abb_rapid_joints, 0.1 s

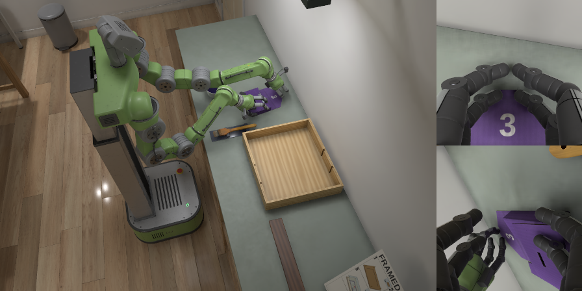R joints -22 -9 57 80 138 98 5, 622 -29 61, 74 9 -67, -66 31 -69, 60, tips 18 -38 147, 18 38 146, -18 38 147, -18 -38 147. L joints -13 45 28 34 18 -93 137, 787 81 25, 50 6 -86, 12 -99 0, 2, tips 18 10 145, 18 -8 145, -18 -16 147, -18 14 147. Torso joints 535. Base. Camera 197 -1199 1429, 10 59 -80, 97 -25 -7
T_ROB_R: MoveAbsJ [-22.5,-9.5,57.5,80.2,138.4,97.6,5.5], vmax, fine, tool0;
T_ROB_R: g_MoveTo 59.8;
T_ROB_R: Set_thumb [18.4,-38.1,146.6];
T_ROB_R: Set_index [18.4,37.7,146.5];
T_ROB_R: Set_middle [-18.4,38.3,146.5];
T_ROB_R: Set_ring [-18.4,-38.0,146.5];
T_ROB_L: MoveAbsJ [-12.7,45.1,28.2,33.6,18.1,-93.1,136.8], vmax, fine, tool0;
T_ROB_L: g_MoveTo 2.1;
T_ROB_L: Set_thumb [18.4,10.3,145.0];
T_ROB_L: Set_index [18.4,-7.8,144.8];
T_ROB_L: Set_middle [-18.4,-15.7,146.8];
T_ROB_L: Set_ring [-18.4,14.2,146.8];
Set_torso [535.2];
Set_base [0.0,0.0,0.0];

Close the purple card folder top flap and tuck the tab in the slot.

T_ROB_R: MoveAbsJ [-22.7,-9.5,57.0,80.0,138.2,97.1,5.7], vmax, fine, tool0;
T_ROB_R: g_MoveTo 60.7;
T_ROB_R: Set_thumb [18.4,-37.9,146.6];
T_ROB_R: Set_index [18.4,38.1,146.4];
T_ROB_R: Set_middle [-18.4,49.4,146.5];
T_ROB_R: Set_ring [-18.4,-38.3,146.6];
T_ROB_L: MoveAbsJ [-12.7,45.1,28.2,33.4,18.3,-93.3,136.9], vmax, fine, tool0;
T_ROB_L: g_MoveTo 0.1;
T_ROB_L: Set_thumb [18.4,5.8,143.3];
T_ROB_L: Set_index [18.4,-1.6,141.7];
T_ROB_L: Set_middle [-18.4,-0.7,140.8];
T_ROB_L: Set_ring [-18.4,1.2,140.8];
Set_base [0.0,-0.1,0.0];
